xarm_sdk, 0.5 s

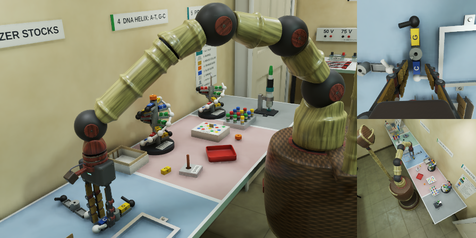R 647 386 34, 1 2 -100, -93 38 0, 44. Base. Camera 231 1060 603, 24 -90 -35, -97 -24 -5
arm.set_servo_cartesian([646.9, 385.6, 33.6, 179.9, 1.1, -112.3])
arm.set_gripper_position(280)
base.move(0.0, 0.0, 0.0)

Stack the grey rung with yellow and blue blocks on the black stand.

arm.set_servo_cartesian([632.5, 354.2, 70.9, 179.9, 0.2, -112.5])
